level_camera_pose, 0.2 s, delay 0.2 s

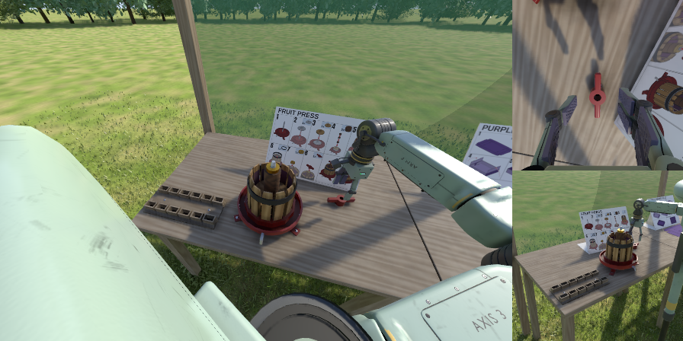R 330 498 418, -1 100 0, -2 0 100, 68. Base. Camera 1351, 0 69 72, 100 0 0
R583625354499600500498500600068 B500500500

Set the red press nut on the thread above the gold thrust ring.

R587632355500600500499500600068
